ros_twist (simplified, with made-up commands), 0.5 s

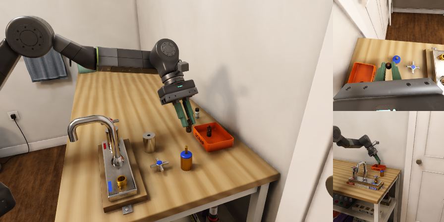R 523 -586 953, -27 -51 -82, -88 47 0, 15. Camera 23 -834 1262, 76 49 -44, 52 -85 -5

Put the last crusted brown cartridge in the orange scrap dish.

twist: {linear: {x: 0.192, y: -0.077, z: -0.067}, angular: {x: -0.01, y: 0.00, z: 0.86}}
gripper: {position: 0.000}
